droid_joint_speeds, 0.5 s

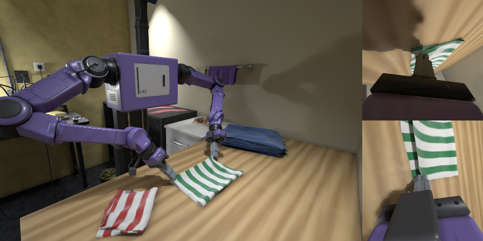R joints 33 65 99 132 -150 -46 4, 375 -100 856, 44 49 -76, 88 -6 47, 2. L joints 47 76 90 127 -126 -27 -31, 395 165 855, 36 -54 -76, 88 -6 46, 2. Torso joints 829. Base. Camera 795 -481 1230, -68 69 -26, 71 70 1

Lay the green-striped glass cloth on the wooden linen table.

[-0.02, 0.00, -0.01, -0.01, -0.06, 0.03, 0.01, 0.97, -0.05, 0.00, 0.01, 0.00, -0.14, 0.04, 0.07, 0.97, 0.000, 0.000, 0.000, 0.000]
